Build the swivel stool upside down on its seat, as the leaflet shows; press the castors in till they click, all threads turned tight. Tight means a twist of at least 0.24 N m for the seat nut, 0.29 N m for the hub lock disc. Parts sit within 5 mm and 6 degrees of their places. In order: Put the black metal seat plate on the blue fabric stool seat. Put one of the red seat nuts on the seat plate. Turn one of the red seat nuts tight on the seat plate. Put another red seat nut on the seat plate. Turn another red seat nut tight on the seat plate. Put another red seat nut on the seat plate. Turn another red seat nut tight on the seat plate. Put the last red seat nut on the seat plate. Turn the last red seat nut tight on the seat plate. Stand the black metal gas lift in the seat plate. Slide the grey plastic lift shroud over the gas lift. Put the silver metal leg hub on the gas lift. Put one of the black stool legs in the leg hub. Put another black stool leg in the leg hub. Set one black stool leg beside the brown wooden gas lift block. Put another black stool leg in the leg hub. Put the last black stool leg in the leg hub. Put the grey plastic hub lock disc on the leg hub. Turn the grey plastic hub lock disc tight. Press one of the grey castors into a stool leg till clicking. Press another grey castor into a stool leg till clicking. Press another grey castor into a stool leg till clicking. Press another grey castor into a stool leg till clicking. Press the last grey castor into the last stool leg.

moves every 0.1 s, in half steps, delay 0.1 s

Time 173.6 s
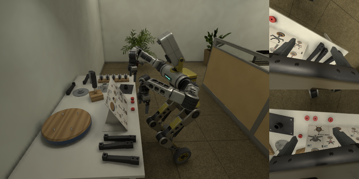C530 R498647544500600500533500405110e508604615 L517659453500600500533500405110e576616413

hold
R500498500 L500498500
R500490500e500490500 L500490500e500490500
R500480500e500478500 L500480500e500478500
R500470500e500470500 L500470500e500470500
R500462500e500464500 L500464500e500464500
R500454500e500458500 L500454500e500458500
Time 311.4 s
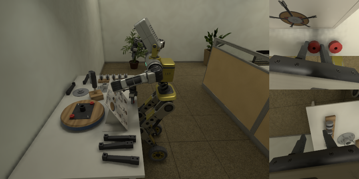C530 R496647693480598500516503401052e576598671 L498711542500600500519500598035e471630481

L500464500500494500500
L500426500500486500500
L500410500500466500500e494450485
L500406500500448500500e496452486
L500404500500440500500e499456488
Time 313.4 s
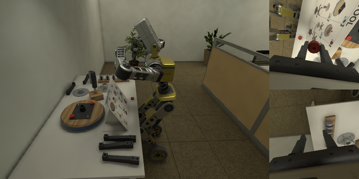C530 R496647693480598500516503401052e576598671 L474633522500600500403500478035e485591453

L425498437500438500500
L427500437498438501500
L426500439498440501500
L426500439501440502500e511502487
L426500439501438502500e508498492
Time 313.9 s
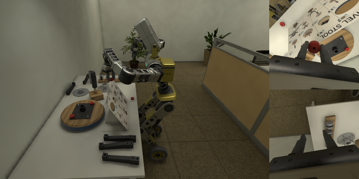C530 R496647693479598500516503401052e576598671 L454632505501600500432501427035e490594446

L425500437499438502500
L428502439498438501500
L428504439500438500500
L426506439500438500500
L426512439498438501500
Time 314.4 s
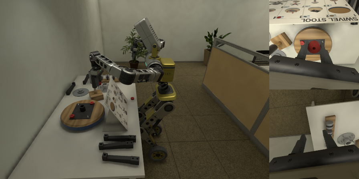C530 R496647693480598500516503401052e576598671 L434633488500600501485501401035e490594445

L429524442498440501500
L432534446499440502500e481508522
L437548451499438502500e478512525
L445562457499438502500
L458578468501438502500
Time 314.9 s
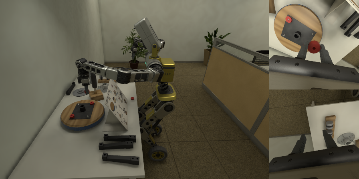C530 R496647693479598500516504401052e576598671 L415642472500600500544500410035e484597451

L472588479501438502500
L485594490500440500500
L493596498500440500500
L498596501500438500500e496534501
L500596500500438500500
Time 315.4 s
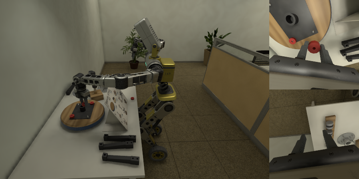C530 R496647693480598500516503401052e576598671 L410667468501600500586499450035e481608454

L500596500501438502500
L500590500501442502500
L500554500498464501500
hold
L501500502500498500500
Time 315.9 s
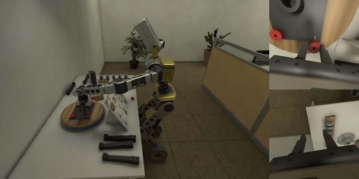C530 R496647693480598500516503401052e576598671 L410688468500600499600500493035e479618455

hold
L499500502
L499500513
L502502522
L503510518
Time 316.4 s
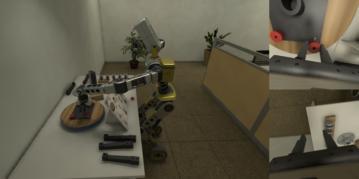C530 R496647693480598500516503401052e576598671 L410688470500600500600500494035e479618456

L502516508
L501516502
L500510500
L500510500
L500512500501500502500
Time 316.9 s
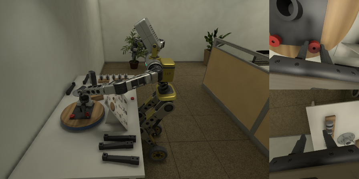C530 R496647693480598500516503401052e576598671 L410691471500600500600500493035e479619457

hold
L499502498
hold
hold
L500506500
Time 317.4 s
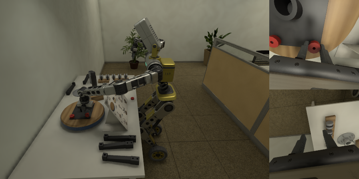C530 R496647693480598500516503401052e576598671 L410693471500600500600500493035e479620456

L500510500500508500500
L500508500500546500500
L500502500500586500500e495498503
L500502500500604500500
L500502500500606500500
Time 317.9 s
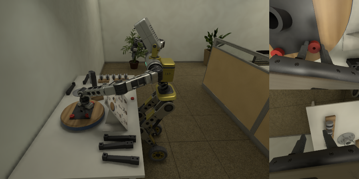C530 R496647693479598500516503401052e576598671 L410694471500600500588500452035e479621457

L500502500499606498500
L500502500499608498500e497500505
L500502500500608500500
L500502500500608500500
L500502500500608500500
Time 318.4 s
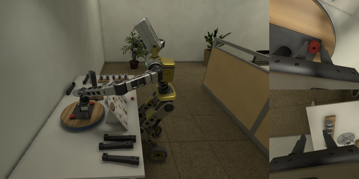C530 R496647693480598500516503401052e576598671 L410694471500600500505500400035e479621457

L500502500500606500500e497496503
L500502500500606500500
L498502501498608501500
L500502500500608500500
L500502500500608500500
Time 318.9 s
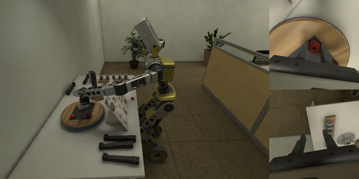C530 R496647693480598500516503401052e576597671 L410694471500600500418500443035e479621457

L500502500500608500500
L500502500500608500500e498498501
L500502500500608500500
L500502500500606500500
L501502502500606500500
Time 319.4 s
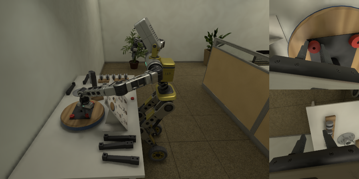C530 R496647693480598500516503401052e576598671 L410694471500600500408500540035e479622457

L501502502500608500500e498496501
L500502500500608500500
L500502500500600500500
L500502500500562500500
L500502500500522500500
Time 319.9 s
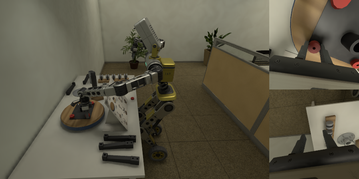C530 R496647693480598500516503401052e576598671 L410694471500600500479500598035e479622457

hold
hold
L500502500500500500510
hold
hold
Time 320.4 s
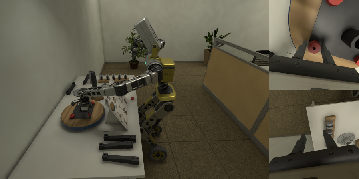C530 R496647693480598500516503401052e576598671 L410694471500600500483500599045e479623457

hold
L500498500500492500500
L500498500500454500500
L500500500500414500500
L500500500500398500500e500496500
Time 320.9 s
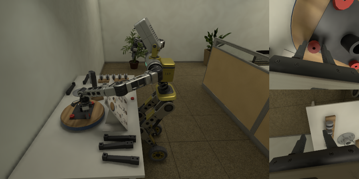C530 R496647693480598500516503401052e576598671 L410694471500600500460500592045e479623457

L500500500500394500500
L500498500500394500500
L500502500500394500500e499496502
L500502500500394500500
L500500500500394500500
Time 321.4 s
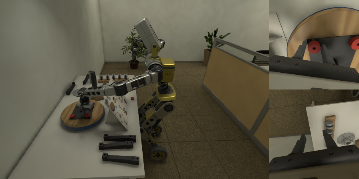C530 R496647693480598500516503401052e576598671 L410694471500600500401500516045e479622457

L500500500500394500500
L500500500500394500500e500496500
L500500500500394500500
L500498500500394500500
L500500500500394500500
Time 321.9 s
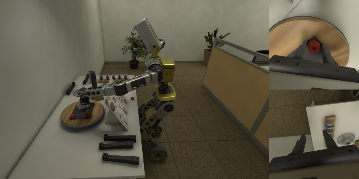C530 R496647693480598500516503401052e576598671 L410694471500600500433500425045e479622457

L500500500500394500500e500496500
L500500500500394500500
L500498500500394500500
L501500502500394500500e497496503
L500500500500394500500
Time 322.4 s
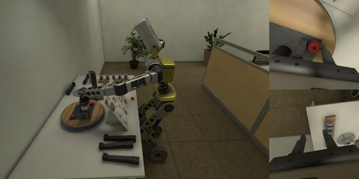C530 R496647693480598500516503401052e576598671 L410694471500600500528500404045e479622457

L498500501501394502500
L500500500500394500500
L500500500500394500500e497494503
L500500500500394500500
L500500500500394500500
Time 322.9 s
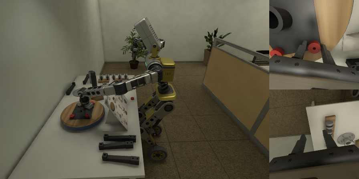C530 R496647693480598500516503401052e576598671 L410694471500600500596500472045e478621457

L502500499500394500500
L500500500500394500500e498494501
L500500500500400500500
L500498500500438500500
L500500500500478500500
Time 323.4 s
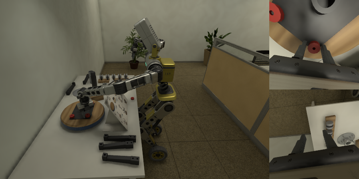C530 R496647693480598500516503401052e576598671 L410694471500600500579500561045e478620457

L500500500
hold
L500500500500502500495
hold
L500500500500500500495
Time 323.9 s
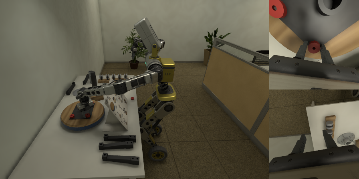C530 R496647693480598500516503401052e576598671 L410694471500600500577500564040e478620457

hold
L500500500500500500495
hold
L500500500500500500495
hold
L500500500500508500500
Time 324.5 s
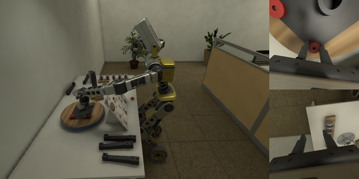C530 R496647693480598500516503401052e576598671 L410694471500600500577500564033e478620457

L500500500500544500500
L500500500500584500500
L500500500500602500500
L500500500500606500500e502496499
L500500500500606500500
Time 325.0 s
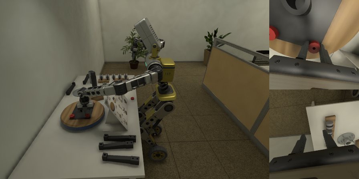C530 R496647693480598500516503401052e576598671 L410694471500600500600500507033e479621457

L500500500500606500500
L500500500500606500500
L500500500500606500500e498500501
L500500500500606500500
L498500501500606500500
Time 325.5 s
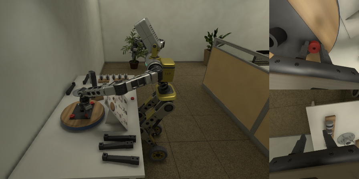C530 R496647693480598500516503401052e576598671 L410694471500600500559500420033e479621457

L498500501500606500500
L498500501500606500500e497496503
L498500501500606500500
L498500501500606500500
L498500501500606500500
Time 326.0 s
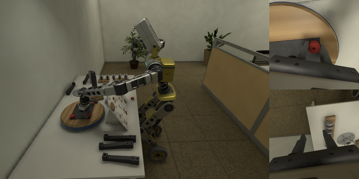C530 R496647693480598500516503401052e576598671 L410694471500600500464500407033e479621457

L498500501500608500500
L498500501500606500500e495498503
L499500502500606500500
L499500502500606500500
L499500502499606498500
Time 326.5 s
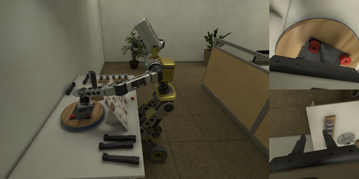C530 R496647693480598500516503401052e576598671 L410694471500600500402500480033e479622457

L501500502500606500500e498500501
L501500502500606500500
L501500502499606498500
L501500502500606500500
L501500502500608500500e500496500
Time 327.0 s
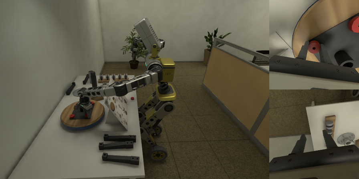C530 R496647693480598500516504401052e576598671 L410694471500600500431500572033e479623457

L501500502500600500500
L501500502500562500500
hold
hold
L500500500500500500500
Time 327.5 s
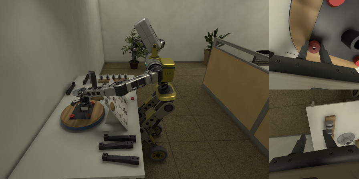C530 R496647693480598500516503401052e576598671 L410694471500600500482500598033e479623457

hold
hold
L501500502500500500512
hold
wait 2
L499500498500492500500
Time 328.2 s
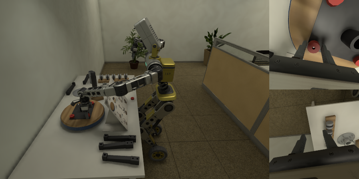C530 R496647693480598500516503401052e576598671 L410694472500600500482500598045e479623457

L499500498500456500500
L502500499500418500500
L502500499500400500500e499494498
L500500500500396500500
L498500501500396500500
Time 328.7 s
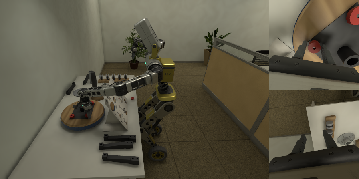C530 R496647693480598500516504401052e576598671 L410694471500600500428500570045e479622457

L500500500500396500500
L500500500500396500500e497494503
L500500500500398500500
L500500500500398500500
L502502499500396500500
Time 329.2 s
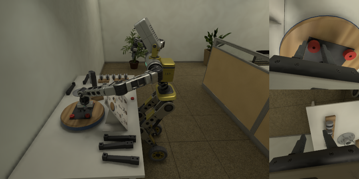C530 R496647693480598500516503401052e576598671 L410694471500600500402500479045e479622457

L500500500500396500500
L500500500500396500500e497494503
L500500500500396500500
L500500500500398500500
L500500500500398500500
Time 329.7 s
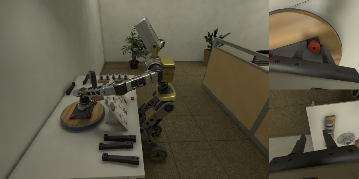C530 R496647693480598500516503401052e576598671 L410694471500600500463500407045e479621457

L500500500500396500500
L500500500500396500500e502496499
L500500500500396500500
L500500500500396500500
L500500500501396502500e499492498
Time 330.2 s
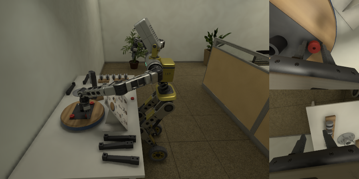C530 R496647693480598500516503401052e576598671 L410694471500600500557500418045e479622457

L500500500501398502500
L500498500500398500500
L500500500500396500500
L500500500500396500500
L500500500500396500500e497496503
